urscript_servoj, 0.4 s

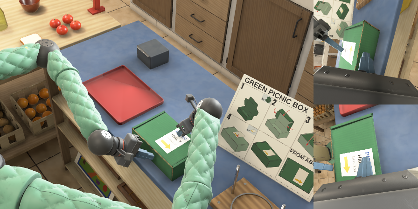R joints 76 67 -78 98 -68 77 -55, 763 -403 96, -4 51 -86, 99 -11 -12, 0. L joints 81 -1 -99 109 -159 75 11, 616 -381 70, 69 -47 -55, -58 11 -81, 0. Torso joints 645. Base. Camera -130 -1064 1260, 55 49 -68, 67 -74 2
servoj([1.3297, 1.1627, -1.3527, 1.7054, -1.1802, 1.3508, -0.9520]) # right
rq_move(255) # right
servoj([1.4189, -0.0127, -1.7313, 1.8943, -2.7691, 1.3160, 0.1920]) # left
rq_move(255) # left
set_torso([0.645])
set_base([0.000, 0.000, 0.0000])

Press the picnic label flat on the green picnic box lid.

servoj([1.3010, 1.2387, -1.3450, 1.8416, -1.1883, 1.3129, -0.9027]) # right
servoj([1.4116, -0.0117, -1.7367, 1.8716, -2.7756, 1.2948, 0.1861]) # left
set_base([0.000, 0.000, 0.0001])
